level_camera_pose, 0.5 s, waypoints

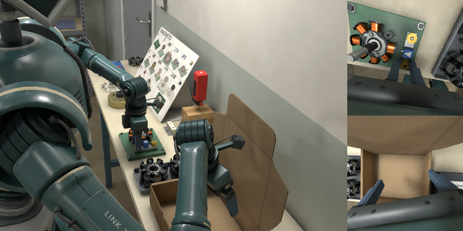R 117 571 638, 31 93 21, 56 0 -83, 110. L -102 674 993, 0 100 0, 33 0 -95, 24. Base. Camera 720, 1 49 87, 100 -3 0
R529643409531593521556500417110 L474668498500600500533500405024 B500500500

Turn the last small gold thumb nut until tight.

L473668499501600500480501402017
